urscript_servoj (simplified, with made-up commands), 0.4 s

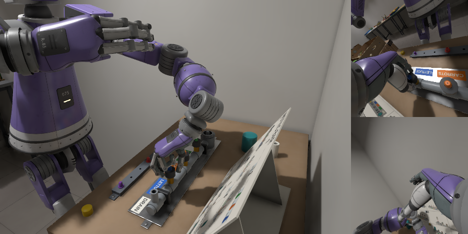R joints 37 57 -9 127 -88 35 -125, 416 -106 1315, 4 97 -24, 95 4 30, 96, tips 15 -12 123, 21 106 124, 4 106 125, -13 107 122. L joints 83 19 -93 66 115 -80 -100, 419 22 940, 0 1 -100, 78 63 1, 34, tips 15 -22 125, 24 -70 125, 6 -70 126, -10 -42 57. Torso joints 529. Base. Camera 712 -427 1356, -46 78 -42, 87 49 -4
right: servoj([0.6516, 0.9934, -0.1635, 2.2226, -1.5316, 0.6167, -2.1843])
right: rq_move(0)
right: set_thumb([0.015, -0.012, 0.123])
right: set_index([0.021, 0.106, 0.124])
right: set_middle([0.004, 0.106, 0.125])
right: set_ring([-0.013, 0.107, 0.122])
left: servoj([1.4428, 0.3275, -1.6151, 1.1474, 2.0128, -1.4027, -1.7485])
left: rq_move(166)
left: set_thumb([0.015, -0.022, 0.125])
left: set_index([0.024, -0.070, 0.125])
left: set_middle([0.006, -0.070, 0.126])
left: set_ring([-0.010, -0.042, 0.057])
set_torso([0.529])
set_base([0.000, 0.000, 0.0000])

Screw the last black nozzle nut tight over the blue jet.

left: servoj([1.4651, 0.6100, -1.7101, 1.5889, 1.8224, -0.7817, -0.8649])
left: rq_move(141)
left: set_thumb([0.015, -0.018, 0.125])
left: set_index([0.024, -0.075, 0.125])
left: set_middle([0.006, -0.075, 0.126])
left: set_ring([-0.010, -0.041, 0.066])
set_base([0.000, 0.000, 0.0001])
